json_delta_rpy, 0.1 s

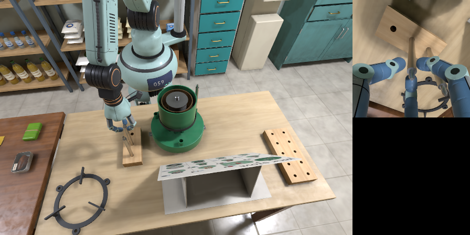R 323 -274 178, -1 0 -100, 93 -36 -1, 19, tips 0 -18 146, 14 8 147, -16 9 147. Base. Camera 778 -304 766, -52 30 -80, 51 86 -1

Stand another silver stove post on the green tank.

{"arm": {"position": {"x": 0.3, "y": -0.2, "z": -0.6}, "rotation": {"roll": 0.0, "pitch": 0.0, "yaw": -0.3}, "grip": 0.07, "thumb": {"thumb_x": 0.0, "thumb_y": 1.3, "thumb_z": 0.0}, "index": {"index_x": -1.4, "index_y": -0.8, "index_z": -0.4}, "middle": {"middle_x": 1.1, "middle_y": -0.4, "middle_z": 0.1}}}
